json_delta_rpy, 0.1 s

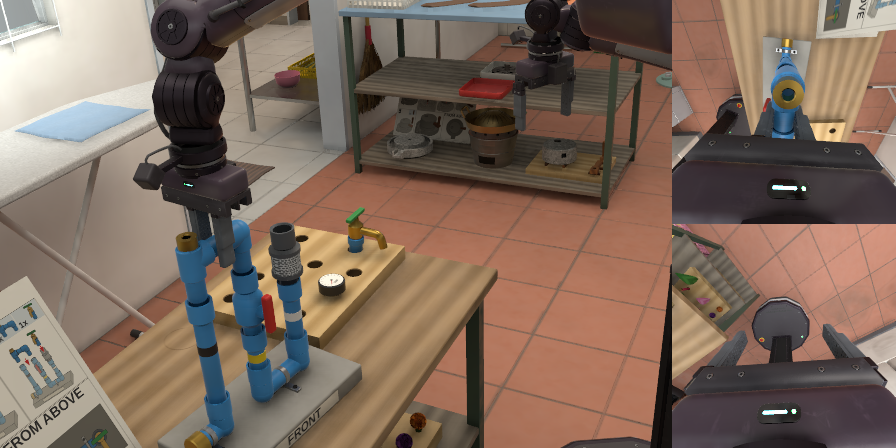R 371 -57 1014, 0 0 -100, 0 -100 0, 110. L 120 745 1098, 0 0 -100, 92 39 -1, 25. Base. Camera -760 1041 1588, 79 -42 -45, -51 -86 -8

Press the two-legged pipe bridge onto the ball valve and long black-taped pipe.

{"left": {"position": {"x": -0.1, "y": 0.5, "z": -5.1}, "grip": 0.00}}
